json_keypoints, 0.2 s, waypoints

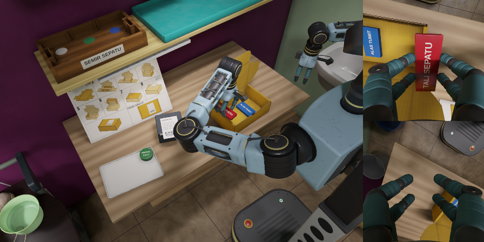R 381 -270 936, 0 0 -100, -50 87 0, 30, tips 19 -23 131, 19 23 131, -19 23 131, -19 -23 131. L 446 98 904, -1 1 -100, -23 97 1, 35, tips 18 32 131, 19 -19 131, -19 -21 131, -19 31 131. Base. Camera -137 624 1786, 56 -29 -78, -52 -85 -5
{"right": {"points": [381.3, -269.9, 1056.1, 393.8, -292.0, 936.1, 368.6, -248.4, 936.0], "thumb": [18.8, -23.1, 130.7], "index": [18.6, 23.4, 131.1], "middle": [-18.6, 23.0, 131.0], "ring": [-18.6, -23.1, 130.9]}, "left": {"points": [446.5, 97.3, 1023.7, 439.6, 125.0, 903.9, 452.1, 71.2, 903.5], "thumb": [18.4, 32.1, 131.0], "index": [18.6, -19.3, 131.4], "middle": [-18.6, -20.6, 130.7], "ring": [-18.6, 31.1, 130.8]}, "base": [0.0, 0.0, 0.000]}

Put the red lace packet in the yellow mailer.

{"right": {"points": [381.0, -270.4, 1055.8, 393.7, -292.5, 935.9, 368.5, -248.8, 935.8], "thumb": [18.8, -23.0, 130.7], "index": [18.6, 23.3, 130.8], "middle": [-18.6, 22.9, 131.1], "ring": [-18.6, -23.2, 130.9]}, "left": {"points": [461.8, 35.8, 1017.8, 459.6, 55.8, 897.8, 463.7, 16.0, 897.8], "thumb": [18.4, 28.9, 130.8], "index": [18.6, -13.7, 129.9], "middle": [-18.6, -16.8, 129.5], "ring": [-18.6, 26.0, 130.1]}, "base": [0.0, -0.1, 0.000]}
